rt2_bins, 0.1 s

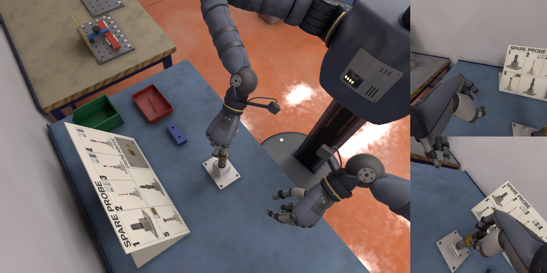R 506 -148 1001, 6 3 -100, 94 32 6, 11, tips 15 35 123, 24 61 125, 5 61 124, -10 43 56, -22 42 51. L 535 67 1054, 24 -56 -79, -92 -40 0, 13, tips 15 -27 124, 15 -67 126, 7 -43 74, -10 -40 66, -21 -39 60. Base. Camera 768 80 1723, -30 -37 -88, -76 65 -1

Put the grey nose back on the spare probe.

0 128 128 128 128 128 128 216 128 126 128 128 129 128 128 130 128 128 128 128 128 128 128 128 128 128 128 128 128 220 128 128 128 128 128 128 128 128 128 128 128 128 128 128 128 128 128 128
